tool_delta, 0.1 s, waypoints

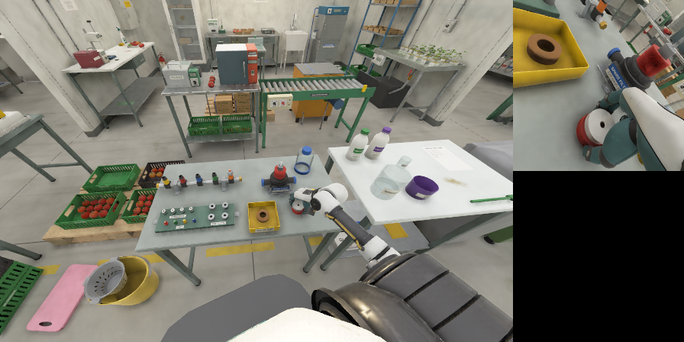R 195 697 433, -1 100 0, -66 0 75, 49, tips 15 15 125, 24 79 126, 6 78 125, -10 40 64, -21 40 58. Base. Head -22 46. Camera 685, 0 72 69, 100 0 0

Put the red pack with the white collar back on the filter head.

R501514430500500502486t501522496i499487498m500488497r500500495l500500497 B500500500 E502500
